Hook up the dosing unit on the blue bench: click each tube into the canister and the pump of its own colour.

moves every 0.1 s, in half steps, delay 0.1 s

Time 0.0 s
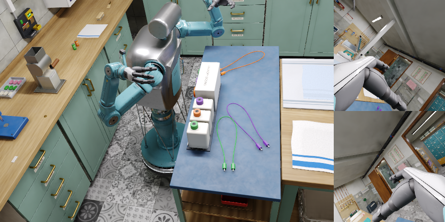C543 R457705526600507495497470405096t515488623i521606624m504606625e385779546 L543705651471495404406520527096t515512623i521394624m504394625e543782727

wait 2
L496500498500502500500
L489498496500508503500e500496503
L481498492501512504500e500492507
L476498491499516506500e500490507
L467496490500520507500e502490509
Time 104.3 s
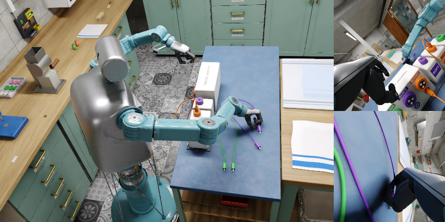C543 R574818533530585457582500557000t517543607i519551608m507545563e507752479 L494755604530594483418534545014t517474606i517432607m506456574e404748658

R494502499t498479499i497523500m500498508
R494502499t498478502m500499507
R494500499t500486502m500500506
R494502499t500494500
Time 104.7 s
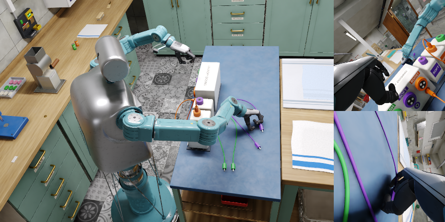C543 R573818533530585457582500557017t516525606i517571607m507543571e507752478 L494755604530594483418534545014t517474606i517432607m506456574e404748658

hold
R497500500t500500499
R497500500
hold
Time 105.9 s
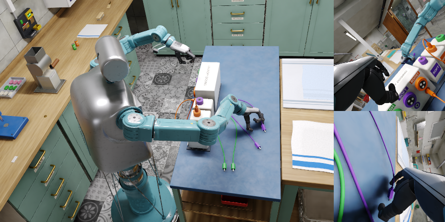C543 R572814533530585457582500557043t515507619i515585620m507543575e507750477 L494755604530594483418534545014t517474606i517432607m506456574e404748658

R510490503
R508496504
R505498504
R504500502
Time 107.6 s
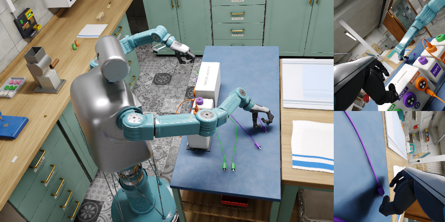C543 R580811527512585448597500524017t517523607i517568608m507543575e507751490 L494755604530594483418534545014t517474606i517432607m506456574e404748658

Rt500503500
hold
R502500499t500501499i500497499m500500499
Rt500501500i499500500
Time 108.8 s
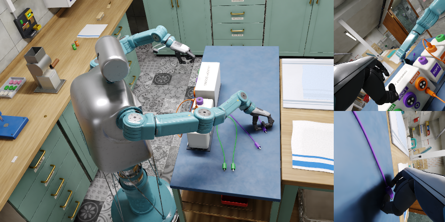C543 R581818528509585448598500518013t517527607i517567608m506543574e504755497 L494755604530594483418534545014t517474606i517432607m506456574e404748658

R500502500
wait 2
Rt501505500i501495501
hold
Ri500495500
Ri500495500
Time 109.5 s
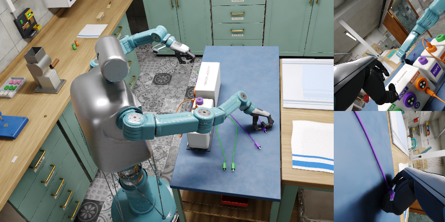C543 R581819528510585448598500518009t517530607i518564608m506543574e504755498 L494755604530594483418534545014t517474606i517432607m506456574e404748658

Rt500501498i500496498
Rt501510494i503488493m501500498
Rt502519489i504481487m501500497
Rt502516492i503484491
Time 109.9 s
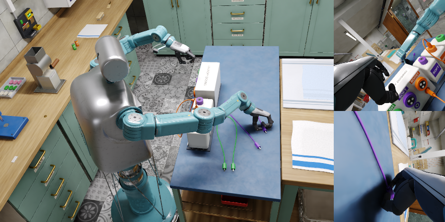C543 R581819528510585448598500518005t518532606i518561607m506543573e504755498 L494755604530594483418534545014t517474606i517432607m506456574e404748658

R500496500t501513495i501487495m500500497
R500492500t501508497i501491497m500500497
R500482500m500500497
R500470503m500500497e507478492
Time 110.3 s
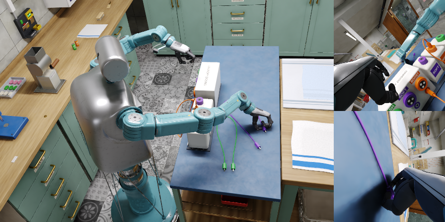C543 R581818528510585448598500518003t518533606i518560607m507543570e504755497 L494755604530594483418534545014t517474606i517432607m506456574e404748658

R500458507
R498450511t500509495m500500497
R497450512
R497458510m500500497
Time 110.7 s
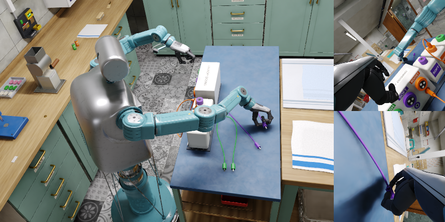C543 R580810530510585448598500518004t518533606i519560607m507543566e506750496 L494755604530594483418534545014t517474606i517432607m506456574e404748658

R499472508
R500488503
Rm500501499
hold
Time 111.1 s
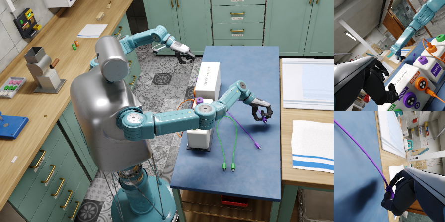C543 R580804531509585448598500518003t518533606i519560607m507543564e506747496 L494755604530594483418534545014t517474606i517432607m506456574e404748658

hold
R498486501505498506500
R491470502510494513500
R472454503517492520500
R450448507521490524500
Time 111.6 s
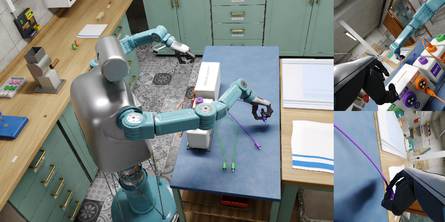C543 R579801532507587451598504520004t518533606i519560607m507544563e507746493 L494755604530594483418534545014t517474606i517432607m506456574e404748658

R437450513523490527500t501510495i501489495m500501500e507470437
R428456514525488526500t501513493i501487493
R423464518525488526500t501515492i502485492
R422470519526490528500t502517490i504484490
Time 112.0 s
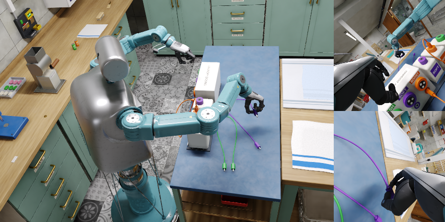C543 R567791534494594466594517530004t518533606i518559607m507545563e509740480 L494755604530594483418534545014t517474606i517432607m506456574e404748658

R421476522526490528500t502519488i504482488
R421482525526490528500t502521487i504480487
R423488531528490527500
R425492537528490524500t502523487i505478486
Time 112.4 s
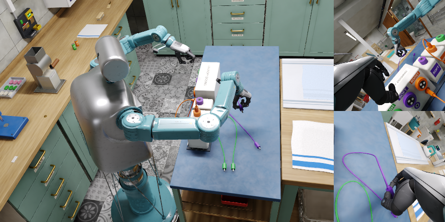C543 R549786540479596483587527541003t519534605i518559607m507545563e509741471 L494755604530594483418534545014t517474606i517432607m506456574e404748658

R426492538530488523500
R426488538530488523500e494514479
R428478534530490523500e494510479
R431470532530490523500t501521487i505479486e494512479
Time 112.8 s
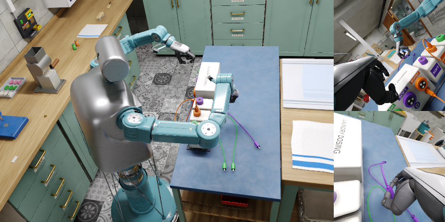C543 R533783548464593501578530554003t519534606i518559608m507545563e507744467 L494755604530594483418534545014t517474606i517432607m506456574e404748658

R433462528531490521500
R437454523532490519500t501522486i505478485
R438446517532490519500
R441442512532490519500
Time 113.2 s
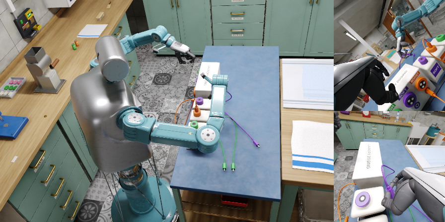C543 R518775555450585518570527566003t519534606i518559608m507545563e506747462 L494755604530594483418534545014t517474606i517432607m506456574e404748658

R443440508533490517500t501521487i505479486
R449444506532490516500i505478485
R456474508534490515500t501522486i505477484
R468508511534490515500t501521487i505479486
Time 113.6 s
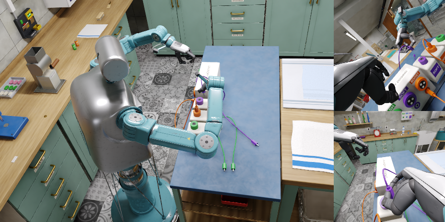C543 R506762558439572532562518577003t519534606i518559608m507545563e504749457 L494755604530594483418534545014t517474606i517432607m506456574e404748658

R483538508534488515500i505478485
R497552502532490513500t501518489i504481488m500500499
R502544499526492511500t500514492i503484491m500501498
R502528499518494507500t499510495i502488494
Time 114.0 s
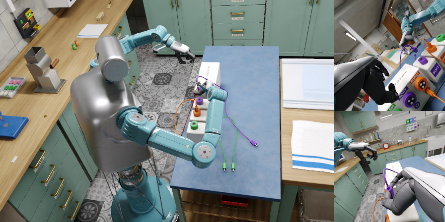C543 R501767560429556543554504584003t519534606i518559608m507545563e499760452 L494755604530594483418534545014t517474606i517432607m506456574e404748658

R500514500510498503500
Rm500499501
R500500500
Re503494500
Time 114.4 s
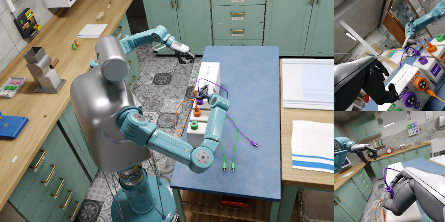C543 R501770560427550546553498585004t518533606i518559608m507546561e497765452 L494755604530594483418534545014t517474606i517432607m506456574e404748658

hold
hold
R500506500505500504500
R501512502511500504500
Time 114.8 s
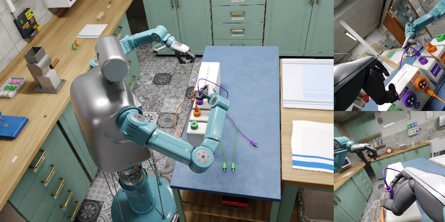C543 R501770560427550546553499585004t517533606i518559608m507545562e497764452 L494755604530594483418534545014t517474606i517432607m506456574e404748658

R501516502508500504500
R500514500
R500510500
R500508500
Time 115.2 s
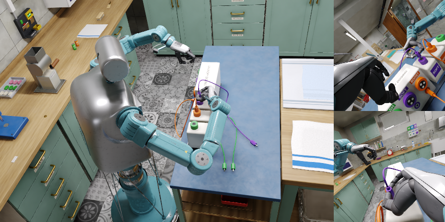C543 R501773560426546548553496585004t517533606i518559608m507545562e496768451 L494755604530594483418534545014t517474606i517432607m506456574e404748658

R500510500
R500512500t501512494i503487493
Rt501514492i503485491
R500510500t500517491i503483490
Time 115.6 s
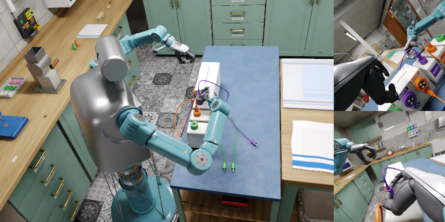C543 R501774560426546549553495585004t518533606i518559608m507545562e495768451 L494755604530594483418534545014t517474606i517432607m506456574e404748658

Rt500519489i501482488
Rt500521488i502480487
Rt501523486i503478485
Ri504478485
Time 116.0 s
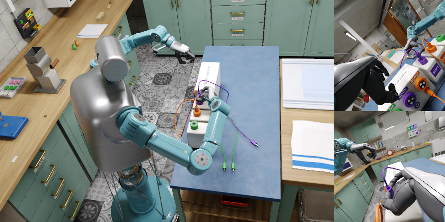C543 R501774560426546549553495585003t519534606i519559608m507545562e495768452 L494755604530594483418534545014t517474606i517432607m506456574e404748658

hold
hold
hold
R500504497
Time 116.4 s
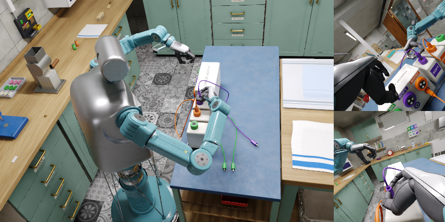C543 R501774560426546549553495585003t519534606i519559608m507545562e495768452 L494755604530594483418534545014t517474606i517432607m506456574e404748658

R502500499
R502496499
R500490500t502521487
R500486500t501518490i504481488
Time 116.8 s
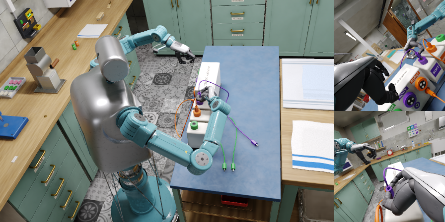C543 R502774560426546548553496585003t518534606i518559608m507545562e496768452 L494755604530594483418534545014t517474606i517432607m506456574e404748658

R500484500t500514493i503484491m500501499
R500486500t499510495i502488493
R500488500t499509496i502489494
hold
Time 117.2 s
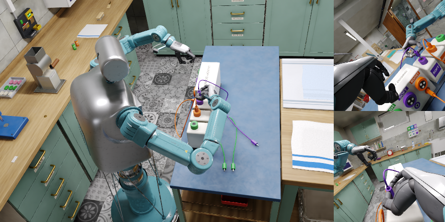C543 R502771560426546548553496585004t518534606i518559608m507546562e496767452 L494755604530594483418534545014t517474606i517432607m506456574e404748658

hold
Rm500499501
hold
hold
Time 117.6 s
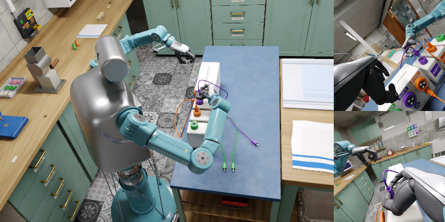C543 R502770560426546548553496585005t517533607i518559608m507546561e496766452 L494755604530594483418534545014t517474606i517432607m506456574e404748658

R499508498501500502500
R497516500501500504500
R497518502
R498514504
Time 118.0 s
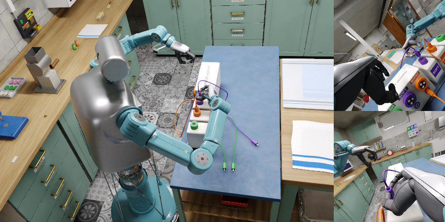C543 R501771560425545549553496585004t517533607i518559608m507545562e496767452 L494755604530594483418534545014t517474606i517432607m506456574e404748658

R502510499
R505506494
R502502496
R497502502
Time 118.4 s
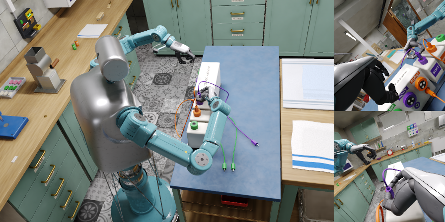C543 R501774560425545549553496585004t517533607i518559608m507545562e495768452 L494755604530594483418534545014t517474606i517432607m506456574e404748658

R498504501
R503504498
R503504498
R500506500t501511495
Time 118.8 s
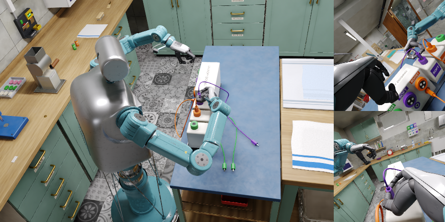C543 R501774560425544549553496585004t517533607i519559608m507545562e495769452 L494755604530594483418534545014t517474606i517432607m506456574e404748658

R498506501t501513493i502487492
R498508501t502515492i503485491
Rt502517490i504483489
Rt502519489i504481488
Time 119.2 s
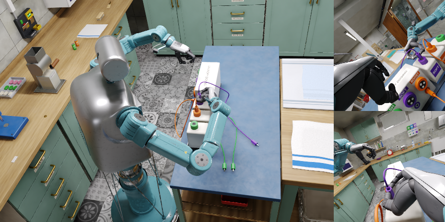C543 R501775560425544549553496585004t518533606i518559608m507545562e495769452 L494755604530594483418534545014t517474606i517432607m506456574e404748658

Rt502521488i505480486
Rt502522487i505479485
hold
hold
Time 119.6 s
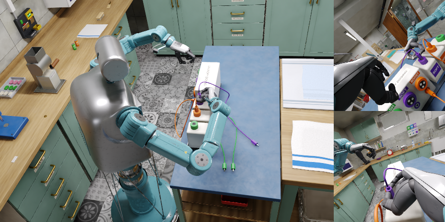C543 R501775560425544549553496585003t518534606i518559608m507545562e495769452 L494755604530594483418534545014t517474606i517432607m506456574e404748658

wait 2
R499512496
R497518492t502523486i505477483
R497524492502500499500
R497528492503500498500i505476482
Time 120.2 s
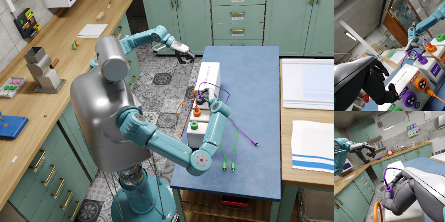C543 R501776560425544549553496585003t518534606i518559608m507545562e494770451 L494755604530594483418534545014t517474606i517432607m506456574e404748658

R497532492503500498500e491510492
R497536492502498499500t502523486e491510492
R497532492500498500500
R497532492
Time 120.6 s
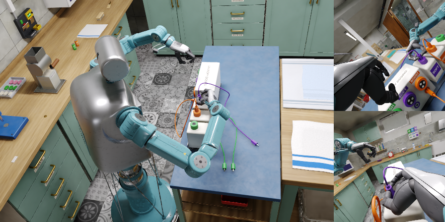C543 R501778560426544551552491585002t520535605i519560608m507545562e493771451 L494755604530594483418534545014t517474606i517432607m506456574e404748658

R495532494498500501500
R494532495
hold
hold
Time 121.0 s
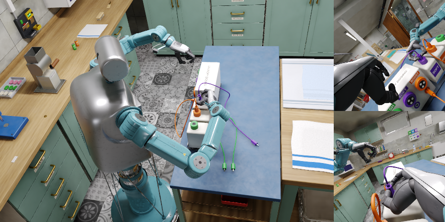C543 R501778560426544551552489584001t521537604i519561609m507545562e493772450 L494755604530594483418534545014t517474606i517432607m506456574e404748658

R496520495
R498510497
R499504498
R500498500
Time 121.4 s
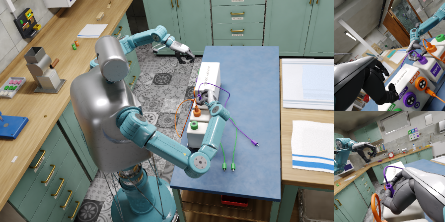C543 R501778560426544551552490585001t521537604i519561609m507545562e493772451 L494755604530594483418534545014t517474606i517432607m506456574e404748658

R500496500
R500496500
R500496500t501519488i505476483
Rt501516491i504479486
Rt501518490i505478485
Rt502520487i506476482
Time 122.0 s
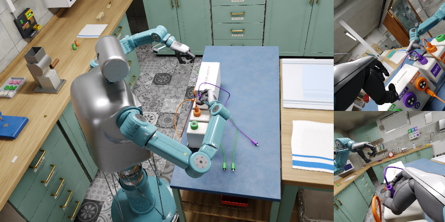C543 R501778560426544550552491585002t520536605i518561609m507545562e493771451 L494755604530594483418534545014t517474606i517432607m506456574e404748658

Rt501517490i504480487
Rt500506497i501492496
Rt500499500i500500501
R500500500t500499500i500501500
Rt500498500i500502499
Rt500497501i500502499
Rt500494502i500505499m500499502
Rt499491501i500506499m500499506
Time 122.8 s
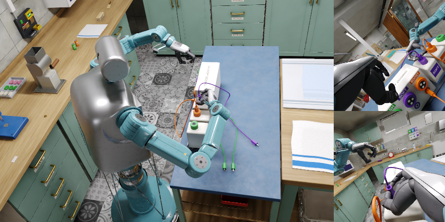C543 R501777560426544551552491585006t519533605i518564609m507545562e493771451 L494755604530594483418534545014t517474606i517432607m506456574e404748658

Rt499494501i500504499
Rt499498500i500501499m500500506
Rt499501500i500499499m500500506
Rt499501500m500500506
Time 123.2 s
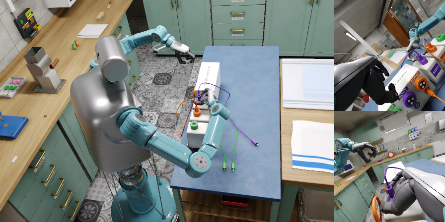C543 R501778560426544550552491585015t518526606i518569608m507544568e493771451 L494755604530594483418534545014t517474606i517432607m506456574e404748658

R502498499
R506496495
R511494492
R518490487
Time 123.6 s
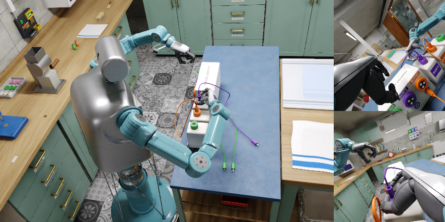C543 R501777560426544550552491585014t517527606i518568607m507544574e493771451 L494755604530594483418534545014t517474606i517432607m506456574e404748658

R527486482499500498500
R542484476495500494500
R554486472489500488500
R555502471481502482500
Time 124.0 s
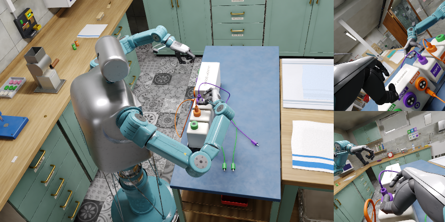C543 R507775556427546550552491585014t517527606i518568607m507544574e494769450 L494755604530594483418534545014t517474606i517432607m506456574e404748658

R553522470476502475500
R548536471472502473500
R545540473472504473500
R544542472472506473500
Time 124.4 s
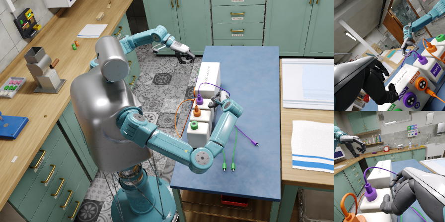C543 R518779549436564542552497585014t517527606i518568607m507544574e497763450 L494755604530594483418534545014t517474606i517432607m506456574e404748658

R543540470472506473500
R546536468471508475500
R546534465471508475500e506474495
R548530464472508476500
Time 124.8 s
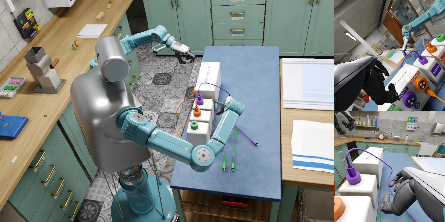C543 R529788542451583529556504583014t517527606i518568607m507544574e499759449 L494755604530594483418534545014t517474606i517432607m506456574e404748658

R548524461472510476500
R547522459472512476500
R549516458472512476500
R549512458472512476500
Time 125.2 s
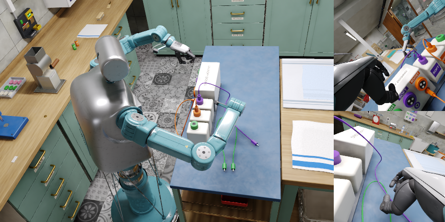C543 R539794533468594513563511577014t517527606i518568607m507544574e499755449 L494755604530594483418534545014t517474606i517432607m506456574e404748658

R549508455473512475500
R548508454473514475500
R547506452472516476500
R545506451473516478500
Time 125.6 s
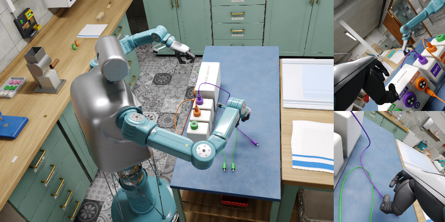C543 R550797523486599496572513568014t517527606i518568607m507544574e500752448 L494755604530594483418534545014t517474606i517432607m506456574e404748658

R544506452475516477500
R543508450475516477500
R540514450475516477500
R535532456476518475500
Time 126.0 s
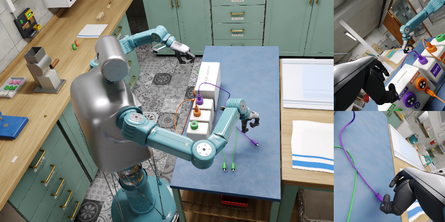C543 R560798512501597478582512556014t517527606i518568607m507544574e500751448 L494755604530594483418534545014t517474606i517432607m506456574e404748658

R526548468476518475500
R514552482476518475500e504522522
R505548494477518477500e506522528
R502534499483514480500
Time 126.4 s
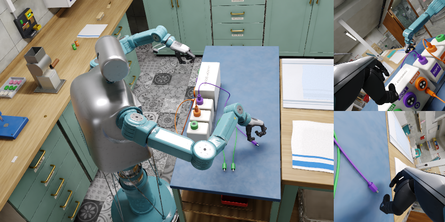C543 R567806504513591460590506543014t517527606i518568607m507544574e500755450 L494755604530594483418534545014t517474606i517432607m506456574e404748658

R501522502489510486500
R500510500
hold
hold
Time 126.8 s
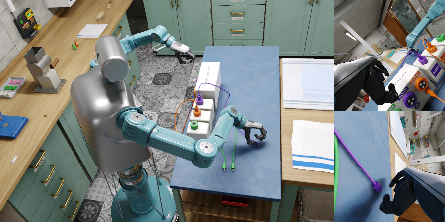C543 R567811503519585451593500536014t517527606i518568607m507544574e501758454 L494755604530594483418534545014t517474606i517432607m506456574e404748658

hold
R493508510500488500500
R486516521500476500500
R484520525500470500500
